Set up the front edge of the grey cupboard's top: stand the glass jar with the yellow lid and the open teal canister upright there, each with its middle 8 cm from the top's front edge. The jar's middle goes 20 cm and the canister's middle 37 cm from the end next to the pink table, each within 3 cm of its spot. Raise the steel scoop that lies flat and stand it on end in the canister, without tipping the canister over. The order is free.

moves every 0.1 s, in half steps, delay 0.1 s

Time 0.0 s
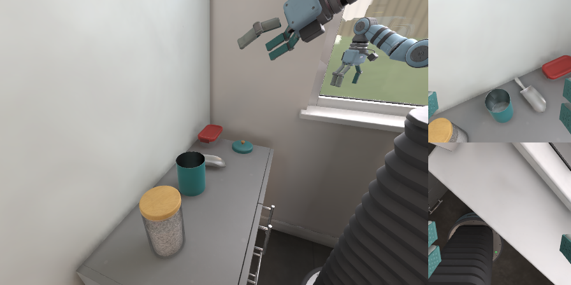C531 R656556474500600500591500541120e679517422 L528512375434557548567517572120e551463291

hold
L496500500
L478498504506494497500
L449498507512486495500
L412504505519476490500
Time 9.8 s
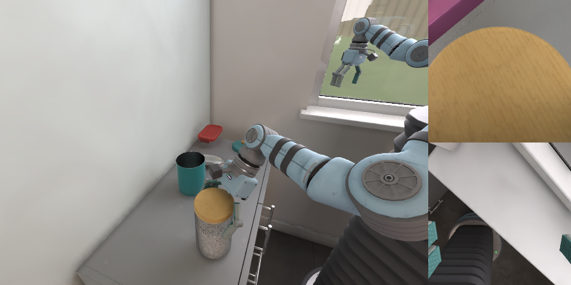C531 R655556474500600500591500541120e679517422 L505604332453586479459501591120e559545291

L528412517500502500500
L518410534500508500500
L502418554500514498500
L480438577500524498500
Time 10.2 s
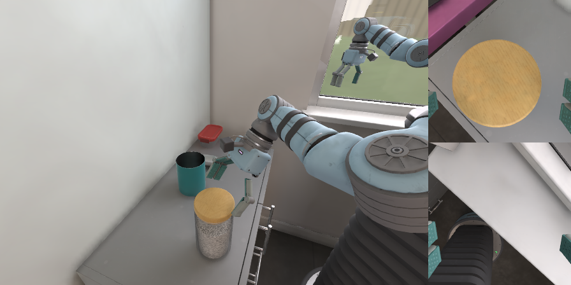C531 R656556474500600500591500541120e679517422 L510587336451585481462499592120e553535289

L464460594500532498500
L455470603500536500500
L457472603500538502500
L457470603500538504500
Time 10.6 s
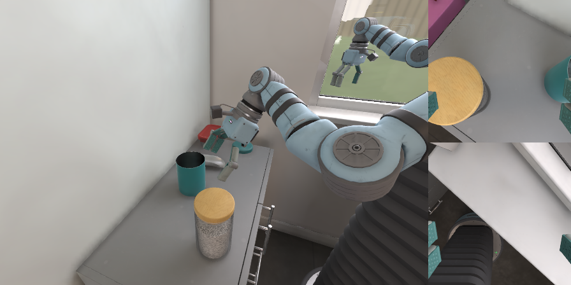C531 R655556474500600500591500541120e679517422 L504577354451586490481501598120e553542305

L457470605502538504500
L458470601502538504500
L460472597502536502500
L465476584502532502500
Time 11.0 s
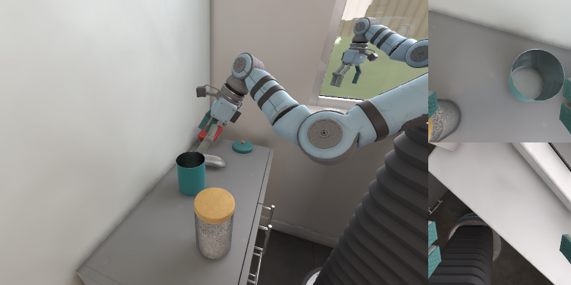C531 R656556475500600500591500541120e679517422 L495572375450587503508501600120e554543326

L471480569504526504500
L484486540
L496492517502506504500
R502498498
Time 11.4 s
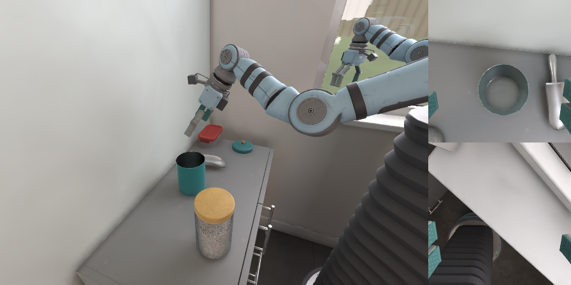C531 R655556475500600500591500541120e679517422 L489568389452587512524500597120e554537338

L500498500
hold
R500508500e500508500 L500508500e500508498
R500522500e500522500 L500522500e500522498
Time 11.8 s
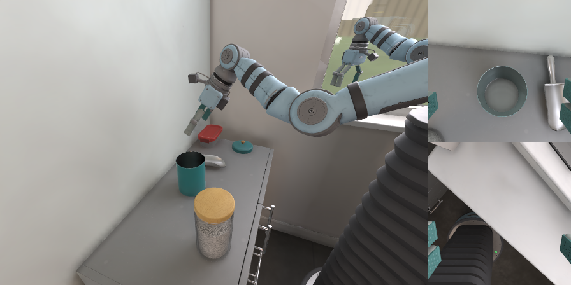C531 R656556474500600500591500541120e679517422 L489568389451586513525500597120e554538338

R500538500e500538500 L500536500e500536500
R500548500e500546500 L500548500e500546500
R500554500e500550500 L500554500e502550498
R500546500e500546500 L500548500e500546498
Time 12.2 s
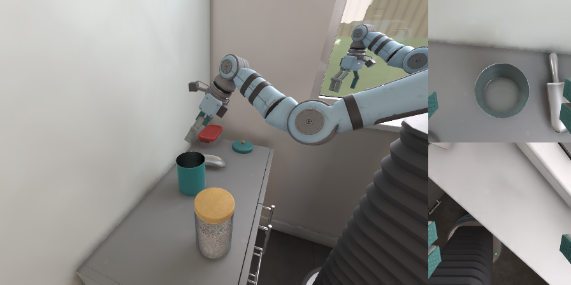C531 R656563474500600500591500541120e679524422 L489575389451586513525500597120e555544338

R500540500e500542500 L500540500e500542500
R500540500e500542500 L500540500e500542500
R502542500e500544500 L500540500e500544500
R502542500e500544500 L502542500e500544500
